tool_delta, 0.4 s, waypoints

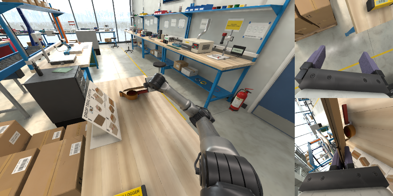R 3 383 676, -29 58 76, 20 82 -54, 9. L -340 395 -159, 7 91 42, 98 0 -18, 94. Base. Head -72 36. Camera 644, 0 59 81, 100 0 0

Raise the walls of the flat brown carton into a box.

R455499505497496496492 L500500500500500500500 B495495473
